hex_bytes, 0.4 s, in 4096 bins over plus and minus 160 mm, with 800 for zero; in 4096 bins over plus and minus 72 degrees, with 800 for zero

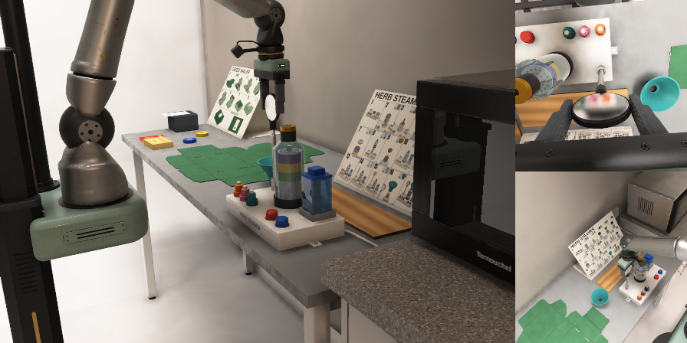R 28 225 1363, 0 100 0, -42 0 91, 71. Base. Camera 491, -1 28 96, 100 4 0

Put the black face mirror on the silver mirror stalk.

8028018A280080080076F800800800
